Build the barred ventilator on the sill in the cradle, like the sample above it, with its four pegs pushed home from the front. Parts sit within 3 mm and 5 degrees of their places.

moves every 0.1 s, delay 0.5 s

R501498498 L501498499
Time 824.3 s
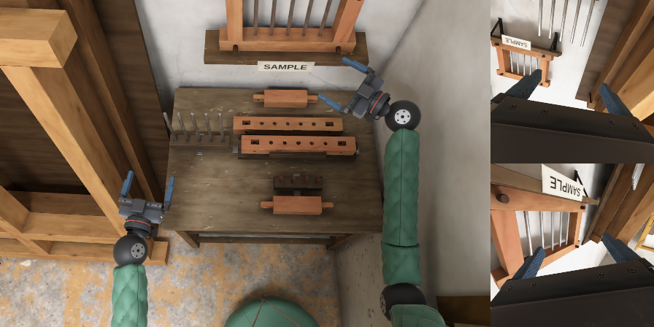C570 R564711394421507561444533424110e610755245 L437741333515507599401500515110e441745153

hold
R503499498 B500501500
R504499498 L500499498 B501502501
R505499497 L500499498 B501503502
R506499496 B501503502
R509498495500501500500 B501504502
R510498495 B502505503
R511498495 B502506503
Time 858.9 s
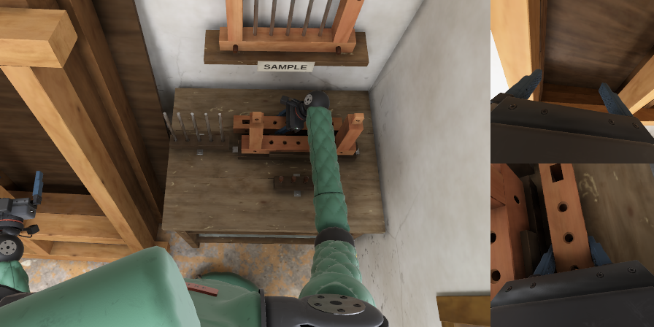C570 R535813408443582501502500600056e567755282 L341741333490507599400500490110e388745160

R501465501503500500500e501500498
R500453500507500501500
R499446499512500503500
R499445499516501504500
R499444500519501504500e500507480
R499445500519501504500e497507482
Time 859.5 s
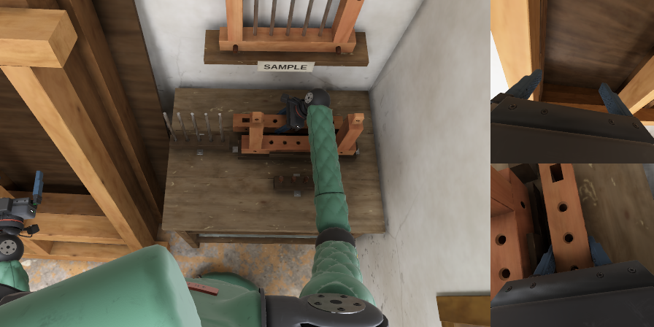C570 R535806408443582502502499600056e568755281 L341741334490507599400499490110e388744160

R500445500517501504500e499505486
R502445500515501504500e501503492
R505446498510501503500e504500498
R507446496506501501500e507496504
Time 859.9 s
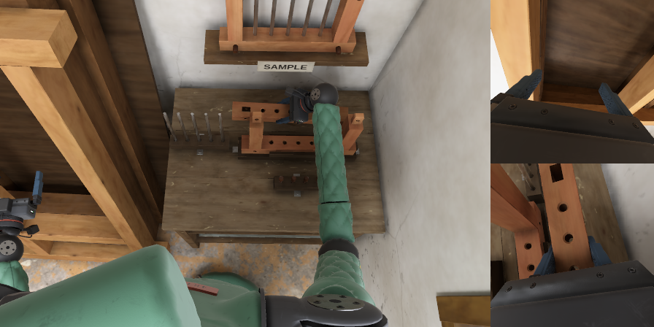C570 R534783408439576521504476597056e570758272 L341741333490507599400499490110e388744160

R509448490500500499500e512493510
R510451483493499498500e517490515
R512457472485498496500e522487518
R512467463478497495500e537481517
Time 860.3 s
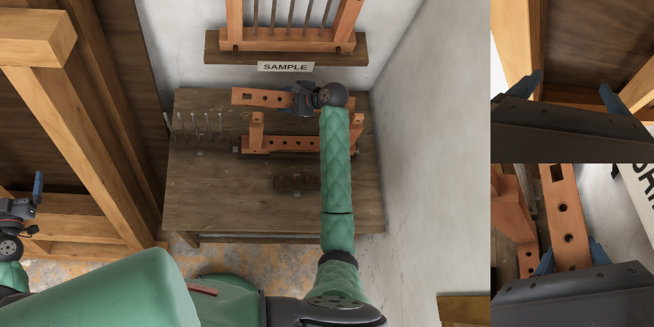C570 R535760408436567538508456590056e570759267 L341741333490507599400500490110e388745160

R511478460476497494500e553474513
R510489463478497494500e556471508
R508498472483497496500e541477504
R505504482489498497500e526486502
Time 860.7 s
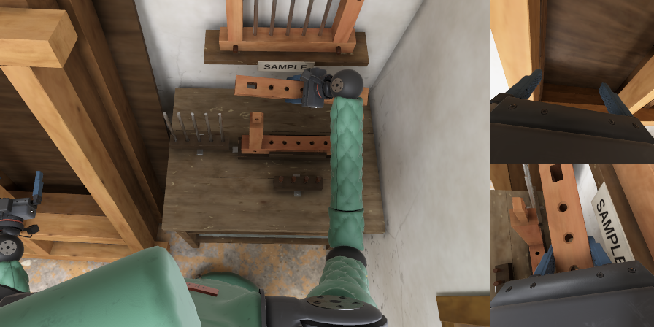C570 R539739401438572531507465593056e577756271 L341741333490507599400499490110e388744160

R502507491494499498500e517491500
R500506497498500499500e513493500
R500502499e508495500
hold
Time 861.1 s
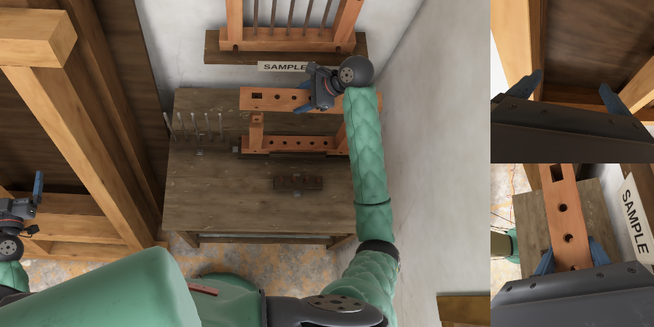C570 R543734386442581505502495600056e597746273 L341741333490507599400499490110e388744160

hold
hold
R500498499
R500498499500500499500
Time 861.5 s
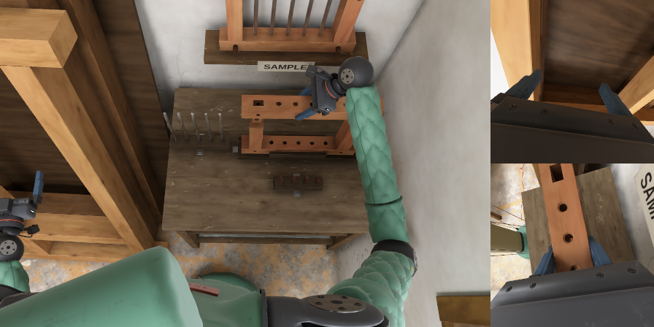C570 R543738384443582501501500600056e603743272 L341741333490507599400499490110e388745160

R499498499
hold
hold
hold
R499501498e504497500
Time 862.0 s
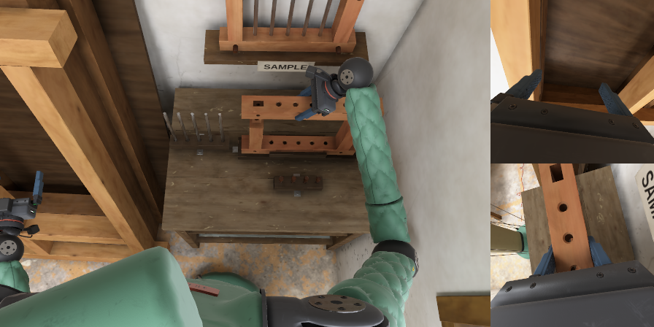C570 R543738384443582501501500600056e603743272 L341741333490507599400499490110e388745160

R498505497e509494498
R499507498e512493498
R500507499e511494499
R501509499e506497499
R500512499
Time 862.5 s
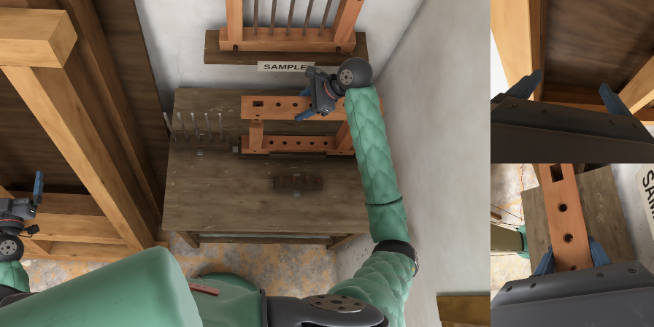C570 R543738384443582501502500600056e604742272 L341741333490507599400499490110e388745160

R499515499
R500516499
R500512498
R499508498
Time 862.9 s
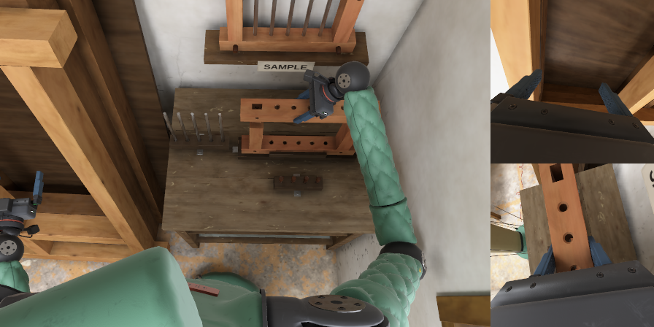C570 R543743384443582501502500600056e608740270 L341741333490507599400499490110e388745160

R500502499
R500499499
hold
hold
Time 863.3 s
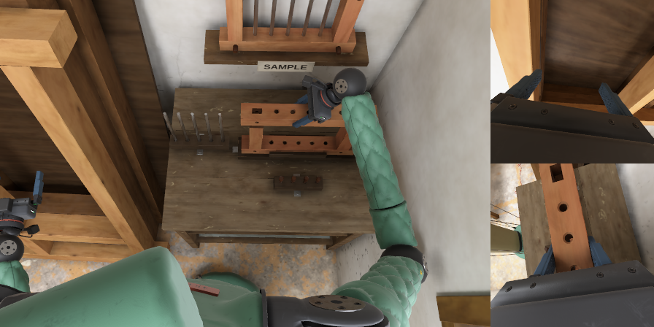C570 R543750384443582501502500600056e607742267 L341741333490507599400499490110e388745160

R499499499500500500522
hold
hold
hold
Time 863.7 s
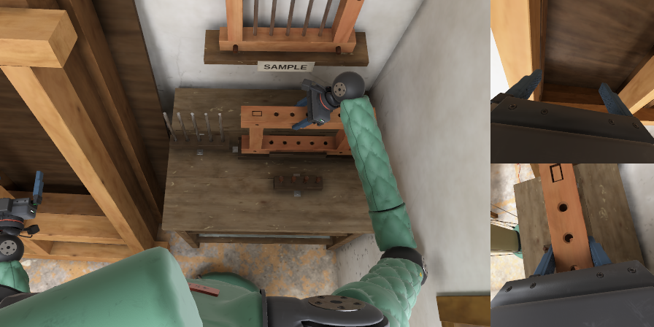C570 R543752384443582501502500600056e607742267 L341741333490507599400499490110e388745160

hold
hold
hold
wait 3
R499498499
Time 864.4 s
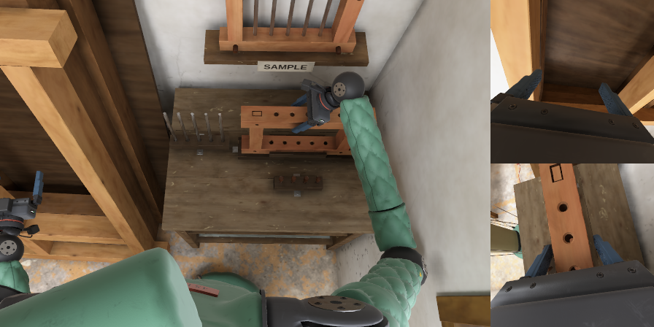C570 R542752384443582501502500600078e607742267 L341741333490507599400499490110e388745160

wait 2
R500498499
hold
R499497499 L501500499
R498490498 L508503499496501504500
R497481499 L518508498491503508500
R494470500499504501500 L531514498486506513500
R491462500499509502500e493502508 L542519498482508518500
R490464500497517505500e487509500 L548521498480511520500
R489470499496525508500e482514492 L550521499479513521460
R490477498495528509500e479518485 L551521501480516521460
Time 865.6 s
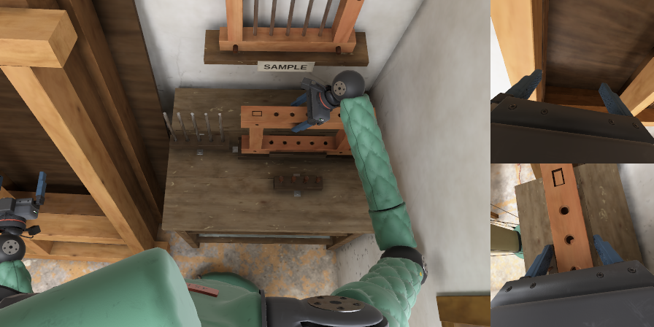C570 R542748384443582501502500600078e608741268 L345743333492513599401493493110e394747161

R494481496495529510500e478519480 L551520503481518521460
R500482492495528511500e478519475 L550517506483519520460
R506480487495528511500e479518470 L551516509485521520460
R515478480497525510500e485514467 L550512512488522520500
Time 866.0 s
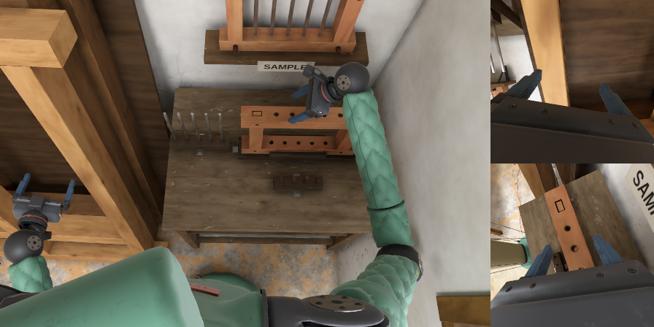C570 R538733384438577515532506595078e603744268 L369753333500543590410461518097e404749163

R523476473498521508500e492511464 L549508516491523520500
R530477469500517505500e498507464 L549504520494524521500
R533480468502513502500 L547501523496525521500
R535485469503511500500 L545499525499524521500e467512553
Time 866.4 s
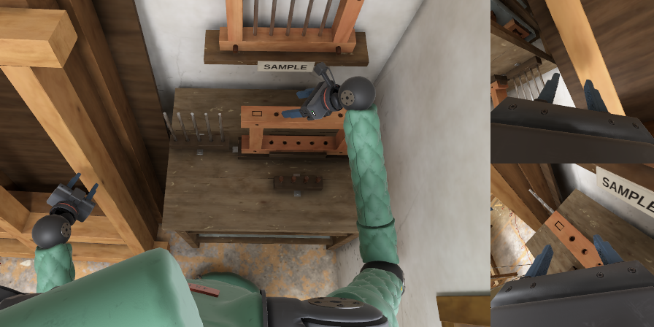C570 R539726381437570534563519575078e594752257 L389761335506562578432445549028e397752169

R537488469504510498500 L545496527501524521500e470510557
R533493473505508497500 L544493526502524521500e475508559
R529496476506507497500 L544492527503525522500e478507562
R522498483505506497500 L544491527504524523500e482505564
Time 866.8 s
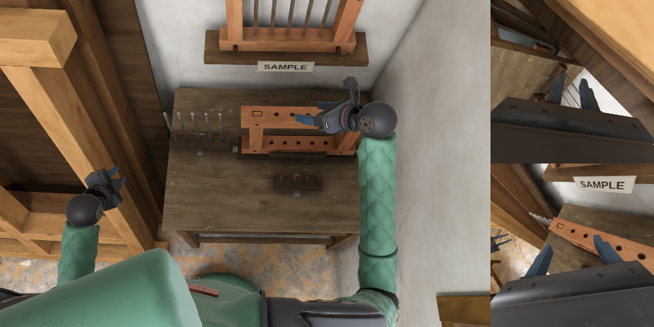C570 R551717368443565551579525556078e592756240 L411763344510572569474435572028e384757187

R515498489503504498500 L542490527505523522500
R510499492502502498500 L543488528505524523500
R506500494502501499500 L542489526504523523500
L543488526505523523500e497496568
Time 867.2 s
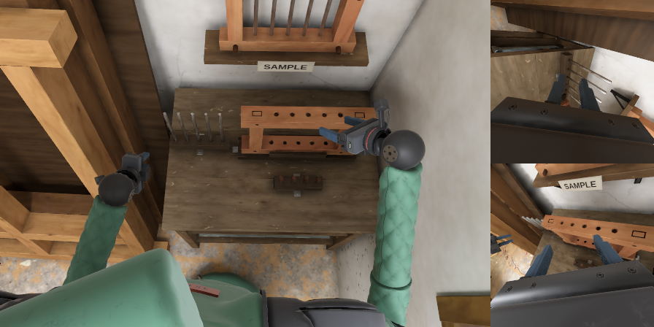C570 R566714356453562563587519546078e593755222 L431761356510573567524433570028e373761212

L542489525505522523500e499493565
L542489526505522524500e504491566
L541489525505522523500e508489563
L539490524505521523500e510487560
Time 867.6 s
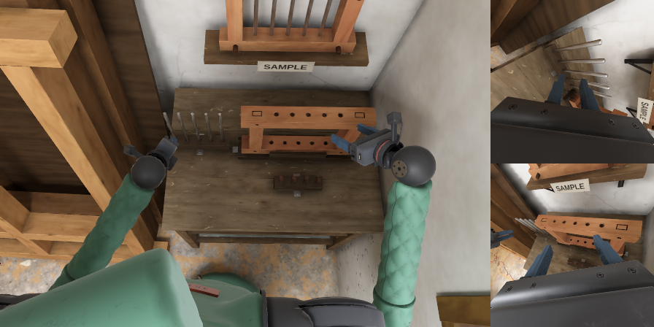C570 R572714353457561567589515543078e592755215 L451757368508571570568445549028e370762240

L537490524505519522500e512485556
L528495520503514517500e511487543
L517501513502509510500e508492527
L508507509501505505500e504496513
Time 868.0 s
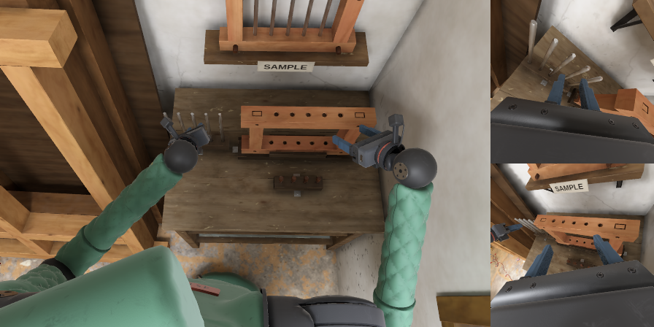C570 R572714352457561567589515543078e592755214 L470753379506568573595473517028e372758267

L502512508e503499505
L499510506e503500502
L499507503e502500502
L499502501
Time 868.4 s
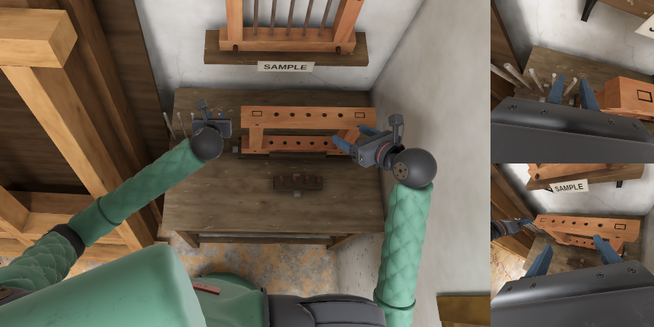C570 R572714353457561567589515543078e592755214 L483752388504565576600499495028e376753286

hold
hold
hold
hold
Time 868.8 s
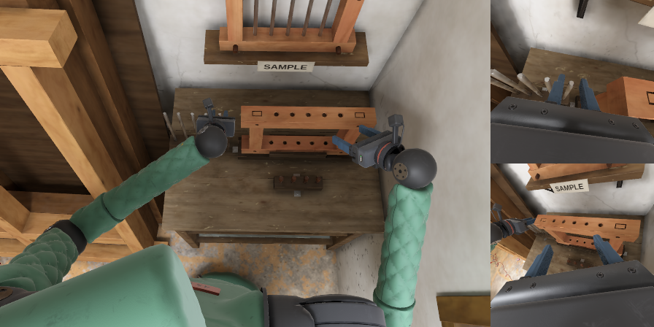C570 R572714352457561567589515543078e592755214 L484756391505565576600501493028e376753286

hold
L498498498
R498498499 L498497498
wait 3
L499499499500500500471
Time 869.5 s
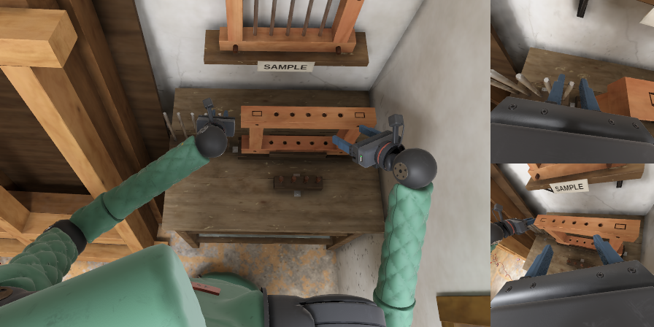C570 R572714352457561567589515543078e592755214 L483757391505565576600500493028e376753286

hold
hold
hold
hold
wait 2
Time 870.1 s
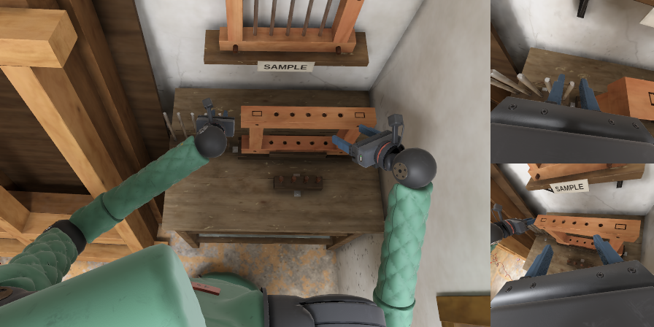C570 R572714352457561567589515543078e592755214 L483756391505565576600501493020e376753286

hold
L499491499
L499482499
L499472499
L501465499e505494515
L509463502501502500500e509493521
L519463506502505500500e515492526
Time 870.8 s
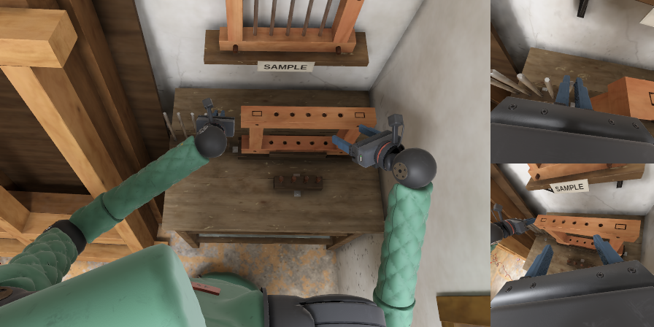C570 R572714352457561567589515543078e592755214 L483756391505565576600501493011e376753287

L530464510502508500500e522490531
L539463512503510501500e526487534
L543465512503512501500e528485535
R499498498 L544466512503513501500e527483535
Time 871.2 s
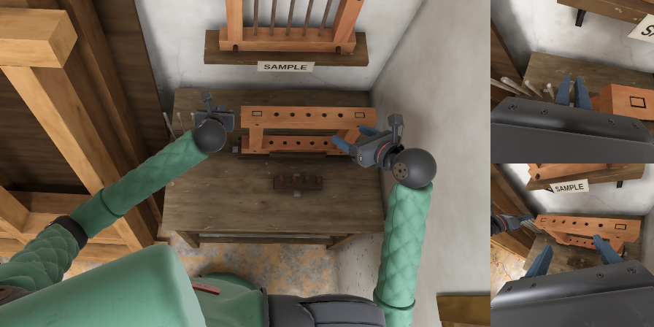C570 R572714352457561567589515543078e592755214 L484744391505565576600501493011e379750293

L545466511503514501500e527481535
L544467509502514502500e526479533
L544465506502516502500e525477533
L544463504501517501500e524476532
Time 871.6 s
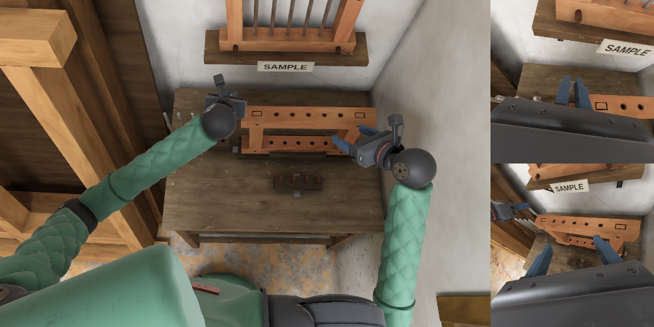C570 R572714353457561567589515543078e592755214 L499729396514563577598502480011e389745306

L544463500501518501500e524475531
L543463497501518501500e524474529
L544462493500519500500e526473528
L543465489499518500500e526474525
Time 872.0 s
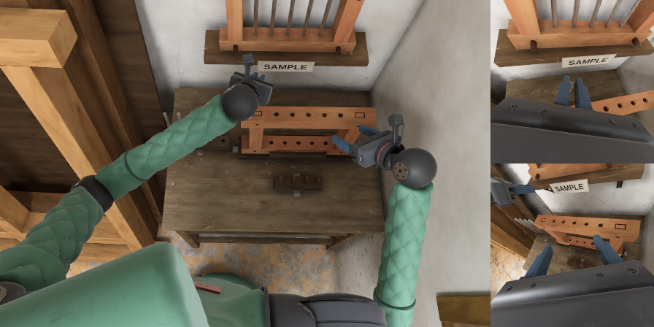C570 R572714352457561567589515543078e592755214 L519715401528561574592506460011e400737320

L544466485499517500500
L544469482499516500500
L544472479498515500500
L543475478497514499500
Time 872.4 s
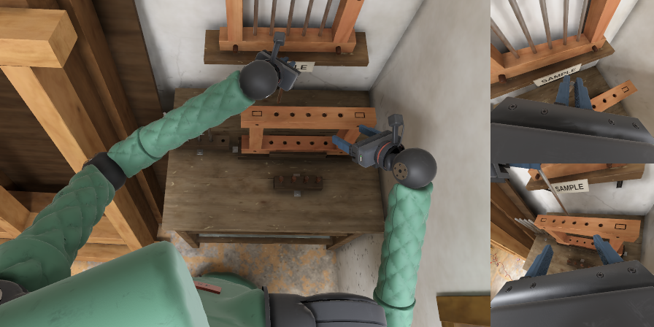C570 R572714352457561567589515543078e592755214 L539699401546561564577507437011e411726333

L539480479497512499500
L533486481497510499500
L523493485498507500500
L513499490499504500500
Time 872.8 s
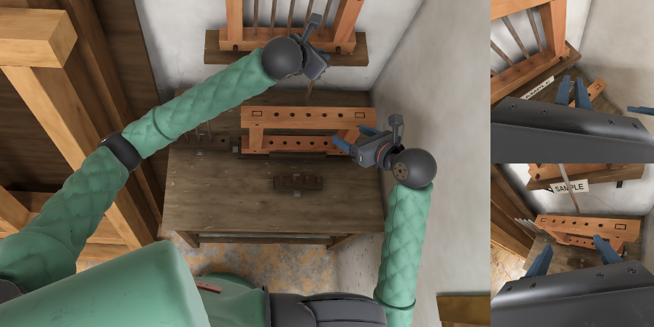C570 R572714352457561567589515543078e592755214 L560686394561563548559506419011e424716341

L505503495
L500505497
hold
hold
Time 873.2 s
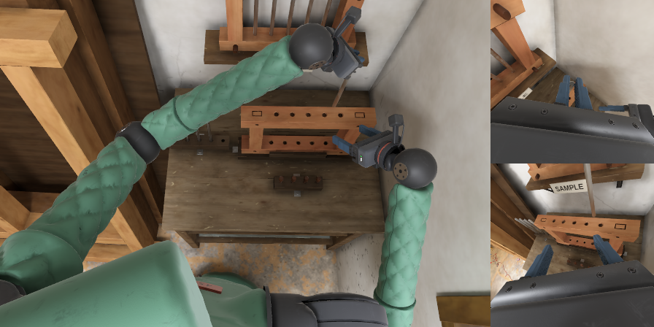C570 R572714352457561567589515543078e592755214 L576679386568565534544501410011e436711342

L499498499
hold
hold
L499500499499500500500
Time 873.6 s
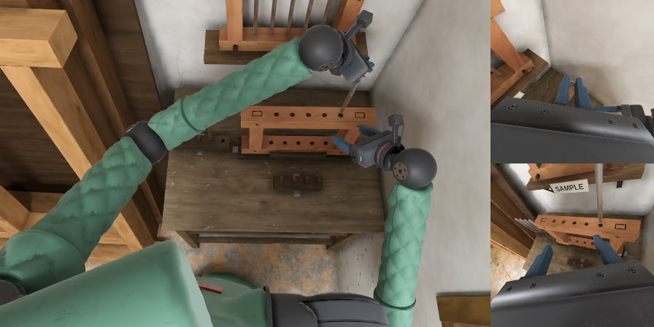C570 R572714352457561567589515543078e592755214 L579682384569565532542500409011e436712342

L499502499
L499503498
L499504498
L499505499
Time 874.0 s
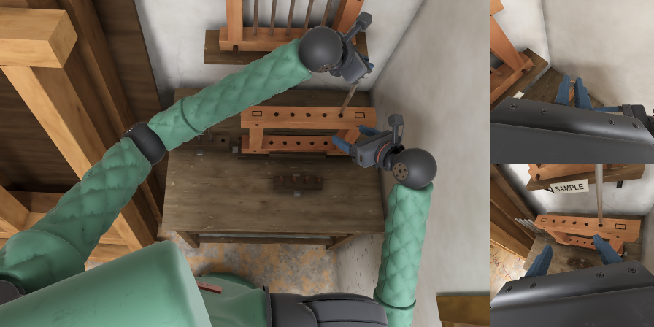C570 R572714352457561567589515543078e592755214 L579682384569565532542500409011e437712342

L499507499
L499511498
L499516498
L498524498
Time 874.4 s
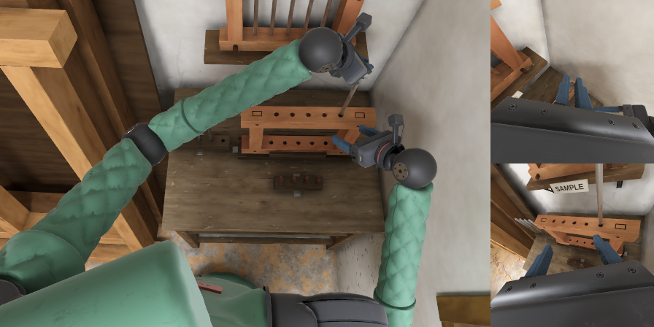C570 R572714352457561567589515543078e592755214 L580684384569565532542499409011e436713341

L498531498
L499538499
L498542499
L498544498
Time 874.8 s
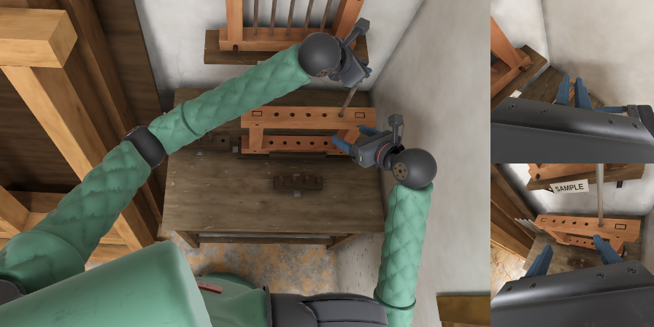C570 R572714352457561567589515543078e592755214 L580689384569565532542500409011e435716339

L498544498
L499545498
L499542498
L498537498
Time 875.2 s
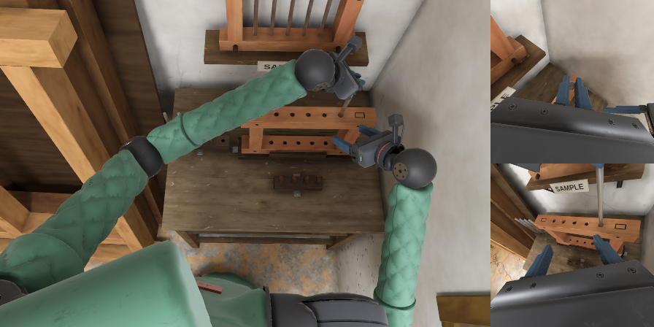C570 R572714352457561567589515543078e592755214 L580705384569565532542500409011e432723333

L498532498
L498522499
L499516499
L499511498
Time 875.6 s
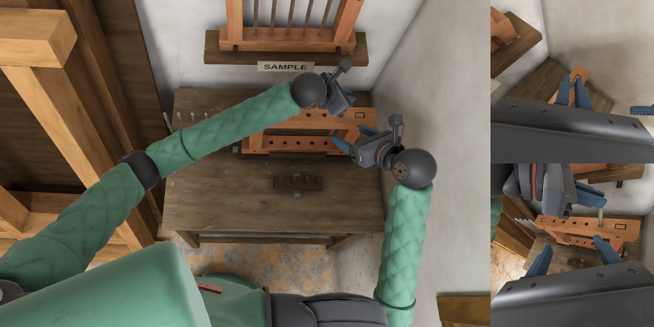C570 R572714352457561567589515543078e592755214 L580725384569565532542499409011e429731326

L499508498
L498503499
hold
hold
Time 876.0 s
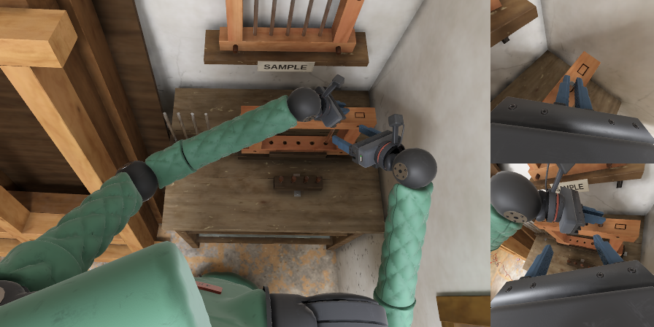C570 R572714352457561567589515543078e592755214 L579738384569565532542500409011e427735323

hold
hold
hold
hold
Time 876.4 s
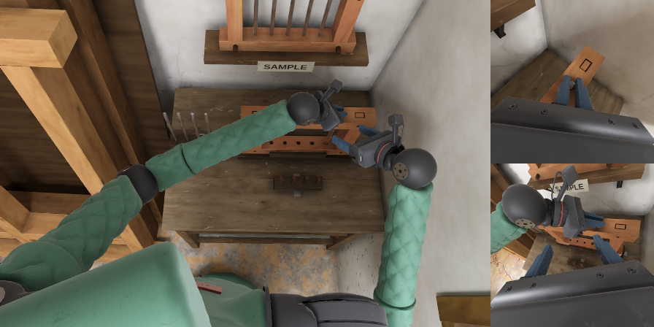C570 R572714352457561567589515543078e592755214 L579742384569565532542499409011e427736322

L499497499
hold
hold
hold
L499498498500500499517
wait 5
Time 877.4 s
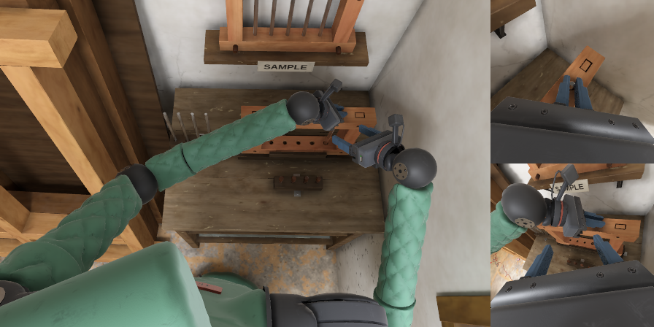C570 R572714352457561567589515543078e592755214 L580742384569565531542499409011e427736322

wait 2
L494491497
L489483495
L481481494500499500500
L472483494499498499500e481500502
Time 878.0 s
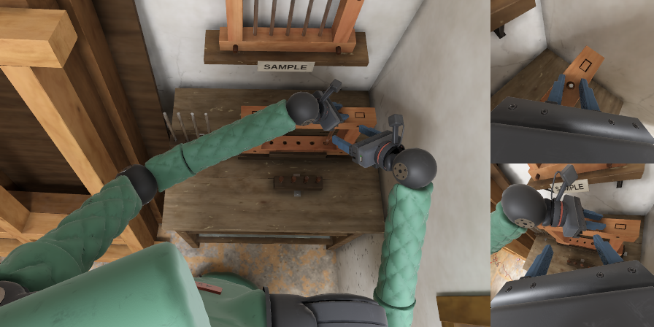C570 R572714352457561567589515543078e592755214 L580742384569565531542499409028e427736321

L460487495498495498500e471504497
L452490496498493498500e466509490
L447493497498492498500
L446495497498492497500
